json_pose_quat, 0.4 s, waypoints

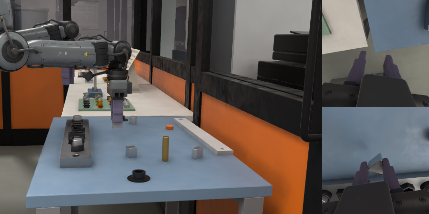R 418 -65 84, 1 0 -100, -9 -100 0, 29. L 330 376 151, 0 0 -100, -52 -86 0, 37. Base. Camera 100 -1255 333, 36 92 -17, 93 -36 3
{"right": {"position": [0.418, -0.065, 0.084], "rotation": [0.002, 0.999, -0.044, 0.003], "gripper": 0.029}, "left": {"position": [0.330, 0.376, 0.151], "rotation": [0.002, 0.963, -0.268, 0.001], "gripper": 0.037}, "base": [0.000, 0.000, 0.000]}

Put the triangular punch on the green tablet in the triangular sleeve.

{"right": {"position": [0.328, -0.010, 0.085], "rotation": [0.000, 0.991, 0.130, -0.001], "gripper": 0.019}}
